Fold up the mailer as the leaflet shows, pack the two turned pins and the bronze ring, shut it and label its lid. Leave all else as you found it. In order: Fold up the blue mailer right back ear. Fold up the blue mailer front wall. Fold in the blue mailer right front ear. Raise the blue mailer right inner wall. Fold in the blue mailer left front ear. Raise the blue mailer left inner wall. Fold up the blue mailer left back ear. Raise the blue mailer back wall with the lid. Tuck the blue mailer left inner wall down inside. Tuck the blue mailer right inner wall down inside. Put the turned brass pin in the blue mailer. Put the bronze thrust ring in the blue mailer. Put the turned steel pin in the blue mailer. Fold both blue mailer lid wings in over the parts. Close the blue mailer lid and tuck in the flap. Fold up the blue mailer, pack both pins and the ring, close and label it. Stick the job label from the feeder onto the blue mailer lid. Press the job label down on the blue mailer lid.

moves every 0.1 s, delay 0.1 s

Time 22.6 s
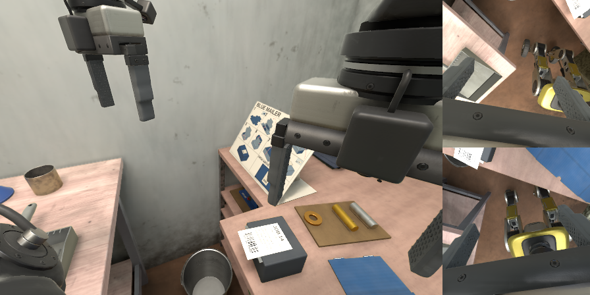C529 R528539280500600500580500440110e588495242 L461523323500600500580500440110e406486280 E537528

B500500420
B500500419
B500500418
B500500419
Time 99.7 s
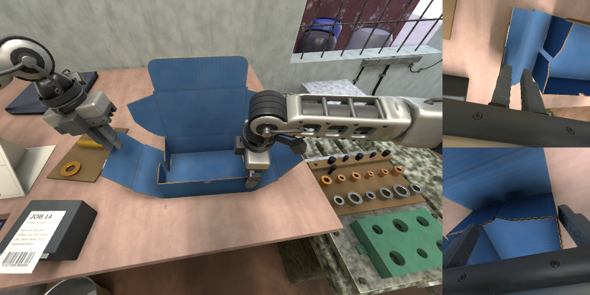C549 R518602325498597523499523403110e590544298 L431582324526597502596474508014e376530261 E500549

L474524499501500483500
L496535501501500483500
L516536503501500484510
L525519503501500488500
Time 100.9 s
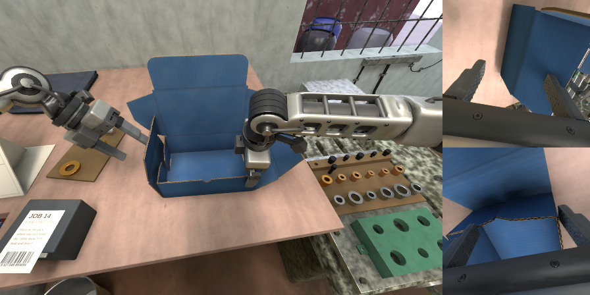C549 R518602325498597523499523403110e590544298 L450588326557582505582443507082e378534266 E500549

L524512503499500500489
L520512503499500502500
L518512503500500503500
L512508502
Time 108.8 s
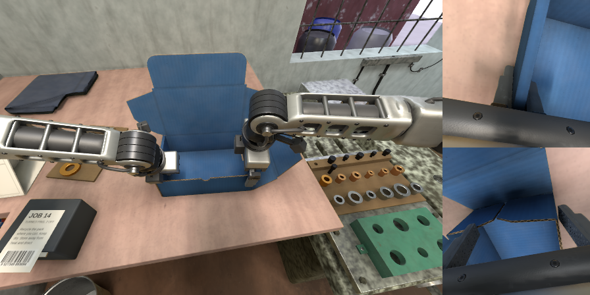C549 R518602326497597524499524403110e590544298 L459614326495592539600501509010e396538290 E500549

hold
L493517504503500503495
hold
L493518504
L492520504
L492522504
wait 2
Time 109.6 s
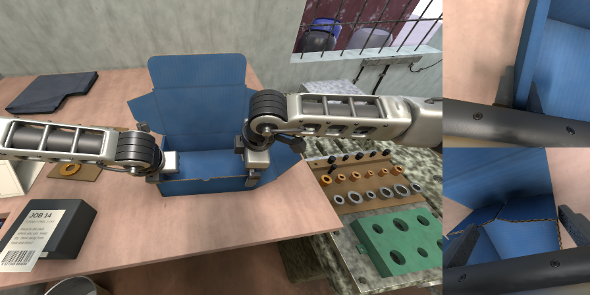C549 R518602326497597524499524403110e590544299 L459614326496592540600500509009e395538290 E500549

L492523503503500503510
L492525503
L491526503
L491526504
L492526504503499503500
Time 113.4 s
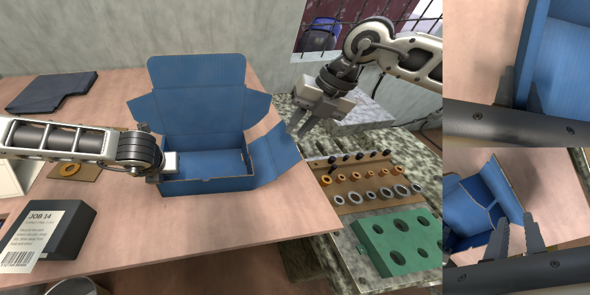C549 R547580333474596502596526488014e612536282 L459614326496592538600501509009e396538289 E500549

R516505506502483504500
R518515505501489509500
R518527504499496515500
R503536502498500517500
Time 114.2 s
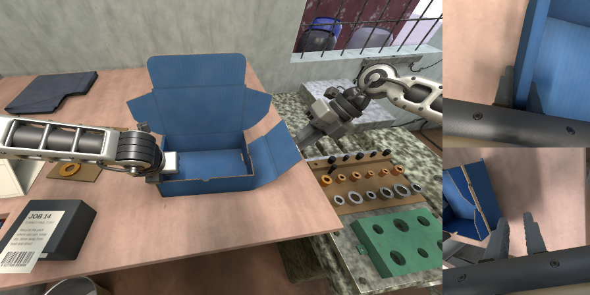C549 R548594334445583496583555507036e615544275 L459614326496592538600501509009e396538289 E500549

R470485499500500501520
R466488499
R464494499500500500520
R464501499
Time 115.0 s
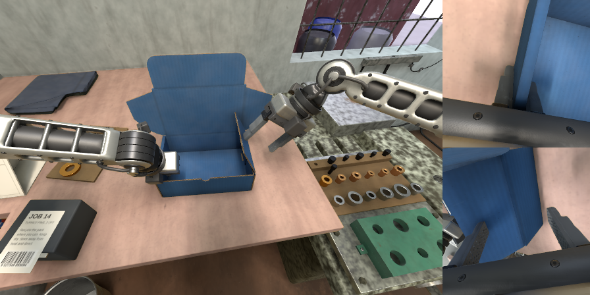C549 R522591332443582496582557507081e605547286 L459614326496592538600501509009e396538289 E500549

R482512500500500496500
R488508500
L494511506504500503500
R499502501
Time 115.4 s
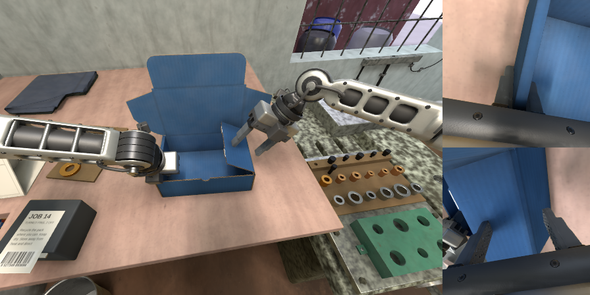C549 R516594332445584496583555507071e602547289 L459614326496592538600501509009e396538289 E500549

hold
R498502501
R495506502500500496500e493496507
R492510502501500491494
R492513502504500488500
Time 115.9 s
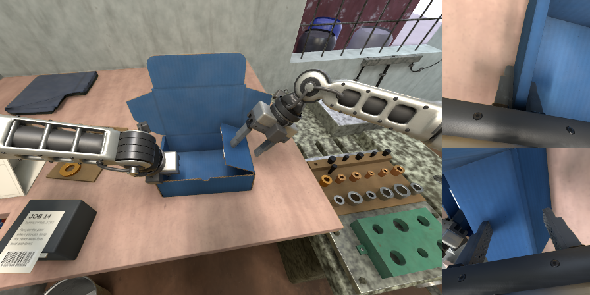C549 R515595332448586497585552507069e599546291 L459614326495592538600501509009e396538289 E500549

R494515501508502485500
R497516501511503485500
R499517501512503486494
R502517502512502486500
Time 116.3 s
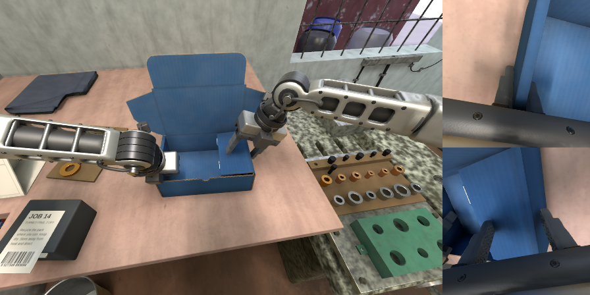C549 R513601331467594509594533509059e595544295 L459614326495592538600501509009e396538289 E500549

R503517502512502487491
R505517502513503488500
R504518502514503489491
R505517502514502490500
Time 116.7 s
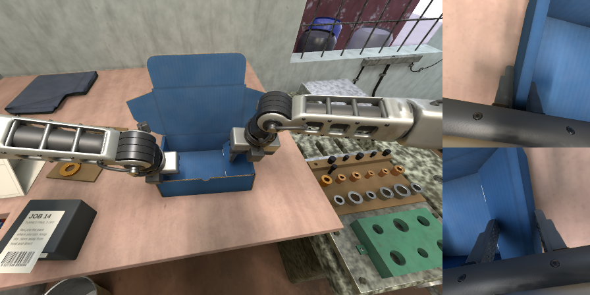C549 R515607332485595529599513510042e591545297 L459614326495592538600501509009e396538289 E500549

R505515502512502492490
R507508503507502493500
R507502502503501494488
R508497503501501496500
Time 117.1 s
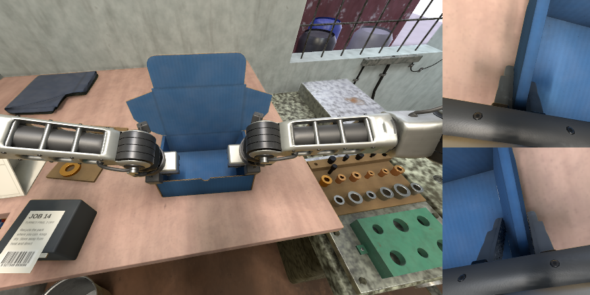C549 R516611332496590542600501508027e589547298 L459614326495592538600501509009e396538289 E500549

R508497503500501496490
R506499503499501497490
R503503503500501498492
R502508503500500498493
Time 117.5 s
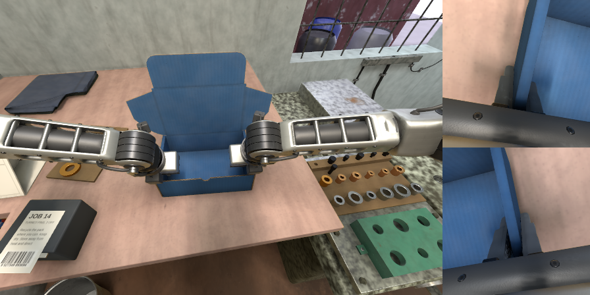C549 R519610332498590543600498508010e589546298 L459614326496592539600501509009e396538289 E500549

R501513502500500498495 L494511505
R503519502499501498495
R504524502
R505527502
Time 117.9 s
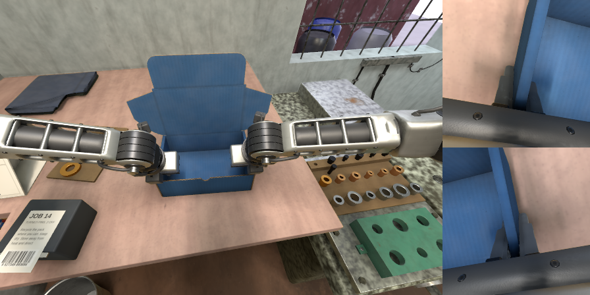C549 R519611333497590543600499508009e590547298 L459614326495592539600501509009e396538290 E500549

R505528502499501497510
R505527502
R505524502
hold
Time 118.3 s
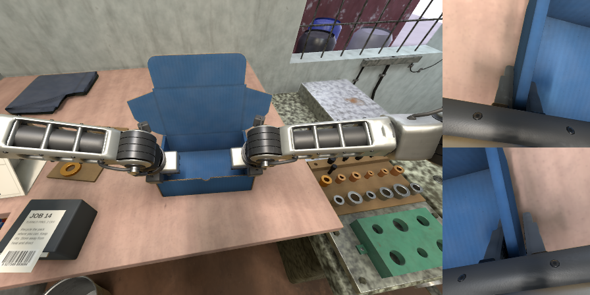C549 R519614332498591542600498508020e589548298 L459614326496592539600501509009e396538290 E500549

hold
R504521504502500499491
hold
hold
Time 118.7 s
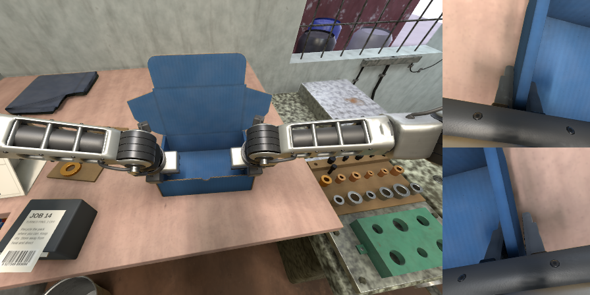C549 R519614332498591540600498508011e589548298 L459614326496592539600501509009e396538290 E500549

hold
R502506504503501498521 L495501505504500502523
R500492503 L495491506
R499479501 L497480504
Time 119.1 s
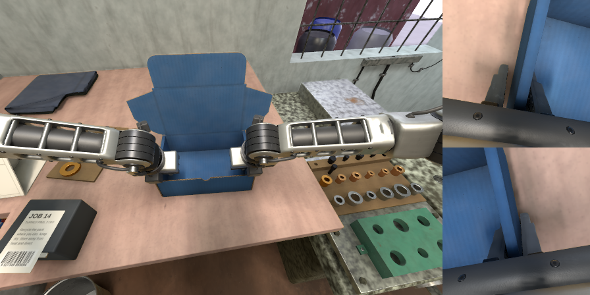C549 R519613331500592540600497508032e589546297 L458612326494592539600502509032e396537288 E500549

R499469496 L500469499503500501500
R500460491500498500500 L501460496
R501454490497496500500 L498455496500499500500
R505450492495493499500 L488457495499494497500
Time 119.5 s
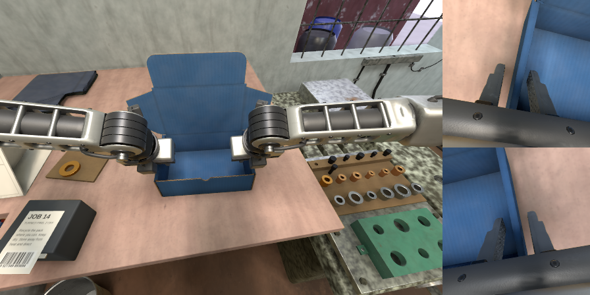C549 R519596328499592540599497510032e591538298 L458597325494591541600503510032e393529286 E500549

R509450494492491498506 L476464495497488494503
R515452499491490497500 L462480497495481492500
R520454504491490497506 L453495499494477491504
R523455507491489497500 L450504502493475490500
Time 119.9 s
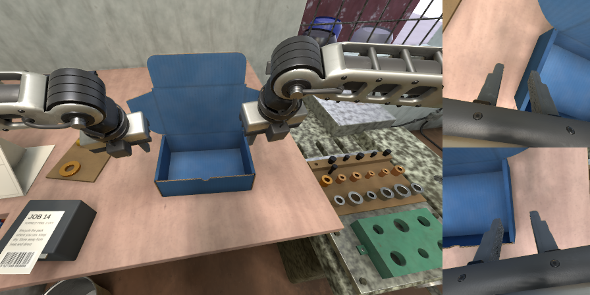C549 R525576328497596529597495525044e597527295 L443587323494594534594493534039e382526273 E500549

R523456509491489497507e507488494 L450506506493475490504e481501467
R519462519491490498500e500483498 L453509514493475491500
R512470530490490498507e489481505 L456513521493475493504
R500484541491489497500 L459516527493474494500
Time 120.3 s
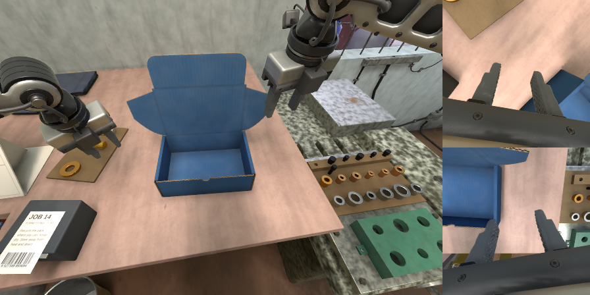C549 R533559336497599515592497540058e597519294 L423590329497597522573487567047e377527264 E500549

R489498545491489497507 L461516530493474494504
R487505541491489497500 L462515531493474494500
R489506533492490497500 L461516530493474495500
R494504519496494498500 L461516530493474497500
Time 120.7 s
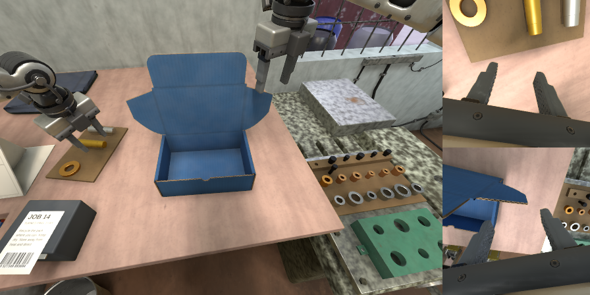C549 R529558352499600501584500554065e580518302 L407597341499599510541491591051e380530270 E500549

L462515529493475498500
L468512525494478499500
L476509519495483499500
L486506511498490500500
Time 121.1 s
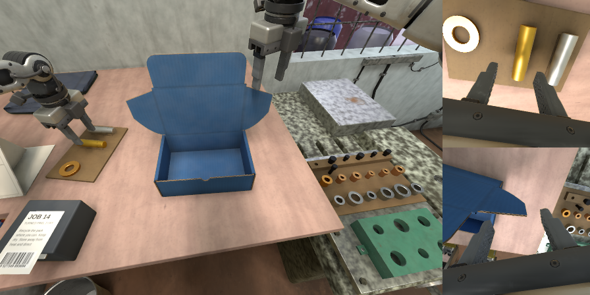C549 R528559354500600500583500556065e578518303 L393602352501600500510499599051e388533281 E500549

hold
hold
hold
hold
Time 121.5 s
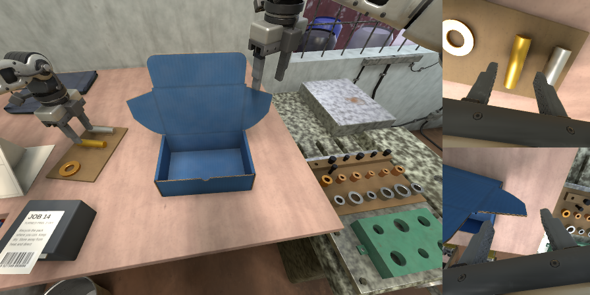C549 R528559354500600500583500556065e578518303 L392603353500600500507500600051e389533282 E500549

hold
R500500499 L499499500
hold
R500499499
hold
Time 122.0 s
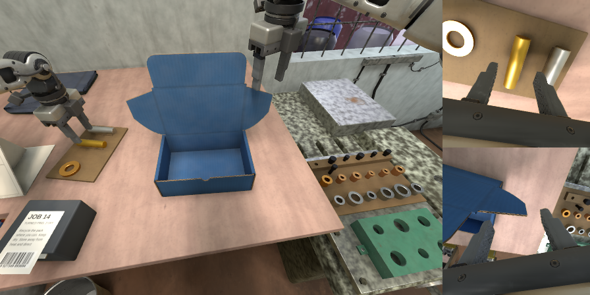C549 R528559353500600500583500556065e578518303 L392602353500600501507499600051e389533282 E500549

hold
hold
L502513500500502500500
L504525500500503500500
L503527500
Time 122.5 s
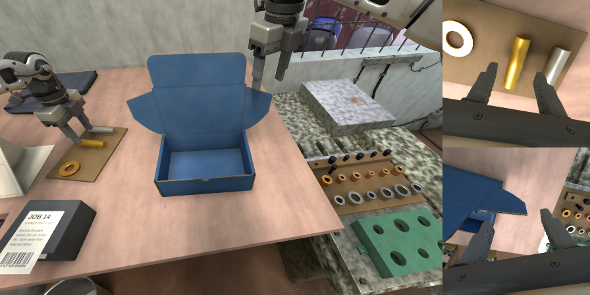C549 R528558353500600500583500556065e578518303 L392606353500600501509499600051e389535283 E500549

L501520500500500500493
L500513500500500500500
L500507500
hold
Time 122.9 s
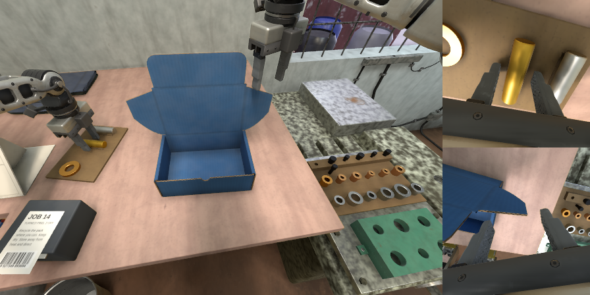C549 R528558353500600500583500556065e578518303 L393614353500600500510500600044e391538284 E500549

hold
L500500500500500500460
L500500500500500500460
L500500500500500500490
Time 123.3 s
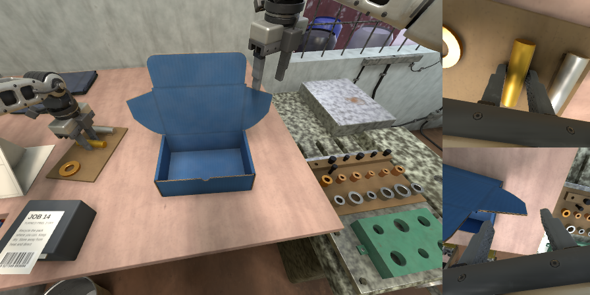C549 R528558353500600500583500556065e578518303 L393614353500600500510500600024e391538284 E500549

L500500500500500500490
L500500500500500500490
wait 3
L501486499e497489499
L504471497500501500500
L511457492500504500500
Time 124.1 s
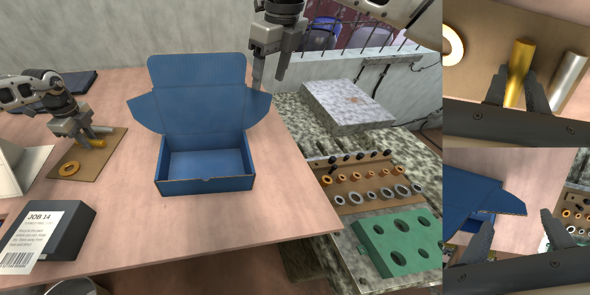C549 R528559353500600500583500556065e579518303 L393608352500600500510500599024e389534282 E500549

L518453485500509500500
L528461478500514500500
L537473471500517500500
L542481467499518499500
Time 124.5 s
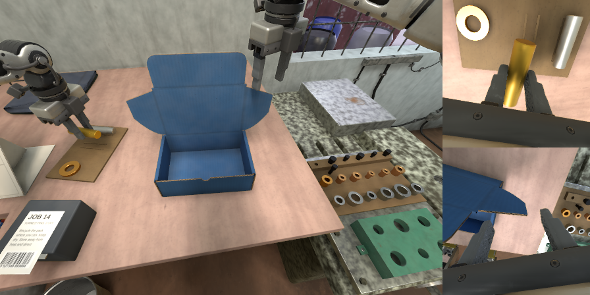C549 R528559353500600500583500556065e578518303 L404593343500600501528499596024e383528275 E500549

L543484466499518499500
L544487466500518500500
L546488467500519500500
L549489473500519500500
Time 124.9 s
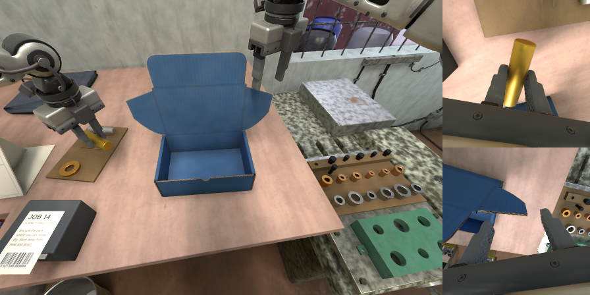C549 R528559353500600500583500556065e578518303 L423588329500600501553500585024e381526271 E500549

L552491482499519499500e512494518
L555495493499518499500e521494529
L557497502500518500500e528495535
L557499506500518500500e535497538
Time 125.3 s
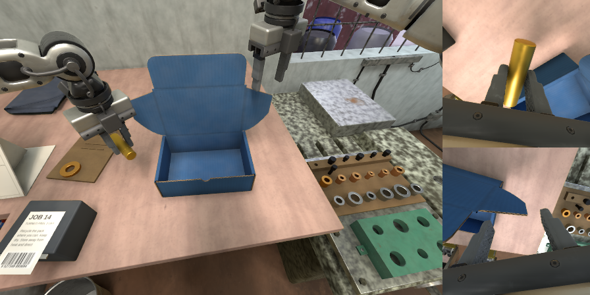C549 R528559353500600500583500556065e579518303 L446585325500600500574500568024e389524282 E500549

L556498508500519500500e538497536
L556499508500519499500e540499533
L556499508500518499500e543498530
L556499508500518500500
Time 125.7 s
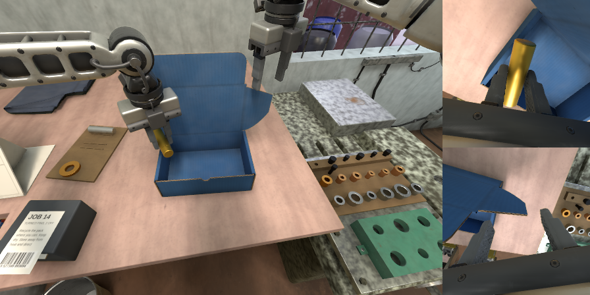C549 R528559353500600500583500556065e578518303 L470586329500600499589500545024e406523296 E500549

L556499507501518500500
L556499507501518499500
L554501508500517499500
L550511508500515500500
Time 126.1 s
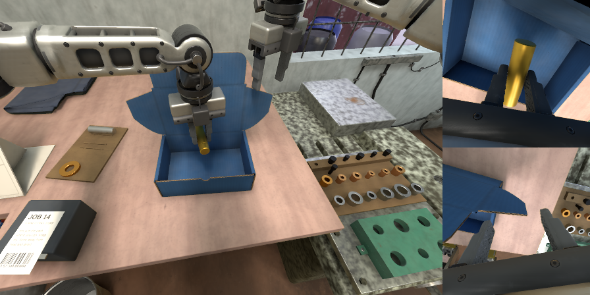C549 R528559353500600500583500556065e578518303 L493586332500600499598500520024e427524305 E500549

L543523506501512500500
L527539504501507500500
L511549502
L501546501
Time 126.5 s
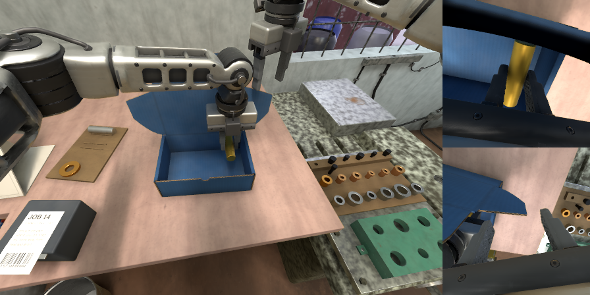C549 R528559353500600500583500556065e578518303 L506601334500600500600500508024e440533307 E500549

L498537500
L498526500
L499518500
L500510500
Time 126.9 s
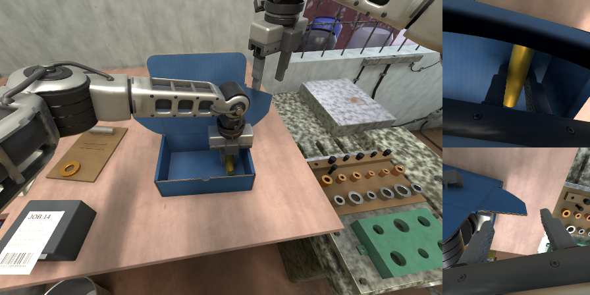C549 R528559353500600500583500556065e578518303 L506613334500600500600500509024e442540306 E500549

L500507500500500500514
L500503500
hold
hold
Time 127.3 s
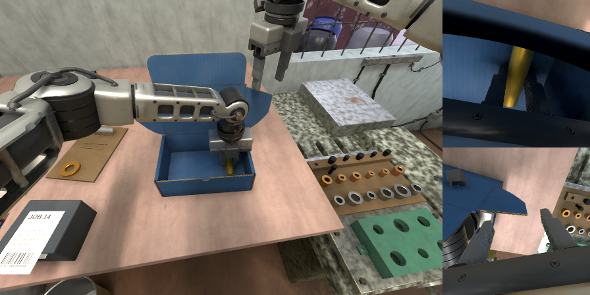C549 R528559353500600500583500556065e578518303 L506615334500600500600500509024e442541306 E500549

hold
hold
L499498500
L500486500
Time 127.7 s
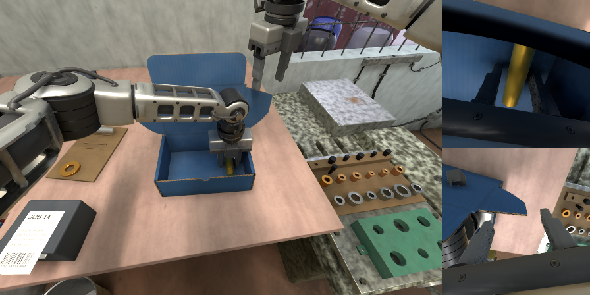C549 R528559353500600500583500556065e578518303 L506615334500600500600500509038e442541306 E500549

L500471500
L500456500
L498448500
L488449498499499500500
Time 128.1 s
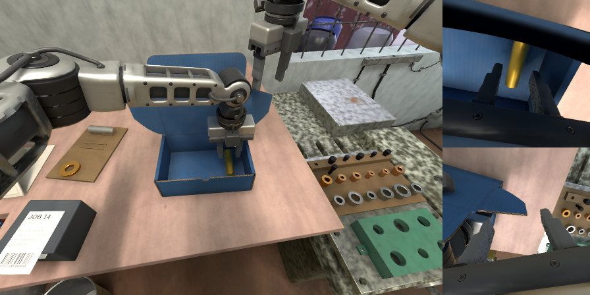C549 R528559353500600500583500556065e578518303 L506598334500600500600500509038e439532307 E500549

L475457496
L459474495500498500500
L448491493500498500506
L443500492500498500500e447495483
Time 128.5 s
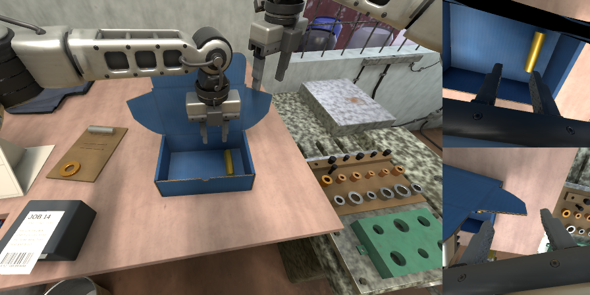C549 R528559353500600500583500556065e578518303 L490586331500600500599499511044e423525304 E500549

L443501492500498500506
L444501492499498500500
L444501492499497501505
L444501492
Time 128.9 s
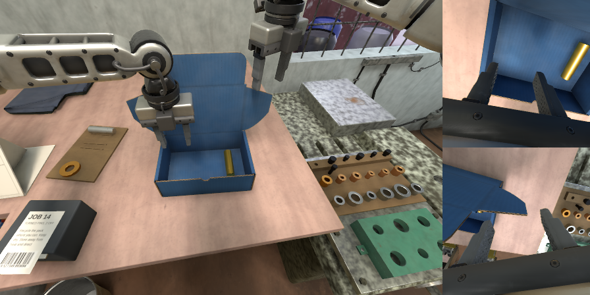C549 R528559353500600500583500556065e579518303 L466587328501600500599499515055e402525294 E500549

L443501492500498500505
L443501492500497500500
L443502492500497500506
L444504495499498501500e472501464
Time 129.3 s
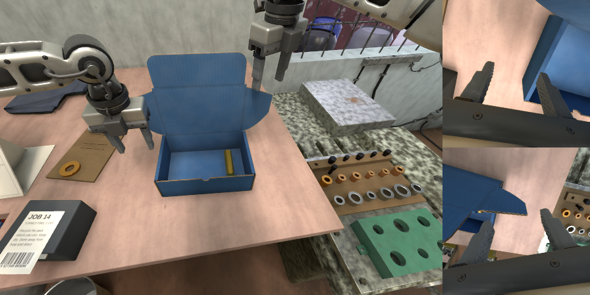C549 R528559353500600500583500556065e579518303 L441587325501600500598499518066e386526278 E500549

L444507497499498501505e477501466
L445512501500498501500e482504470
L446517504500498500500e487506476
L447519506500497500500
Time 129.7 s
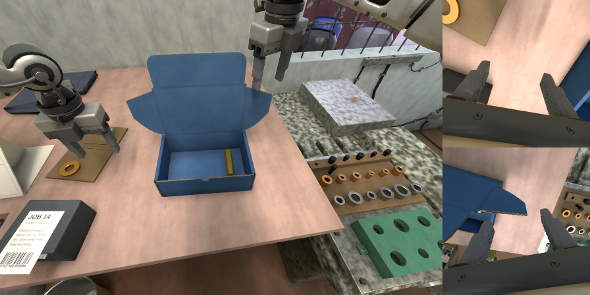C549 R528558353500600500583500556065e578518303 L418592325501600500598499521071e378527265 E500549

L447519507
R500501500 L447519507500498501500
L448519508500498501503
L455516506500498500500
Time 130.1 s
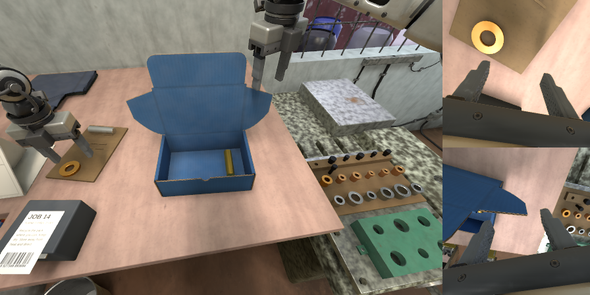C549 R528559353500600500583500556065e578518303 L395600328500600500597500524074e375530260 E500549

L466512505500498500500
L482506503
L494503501
hold
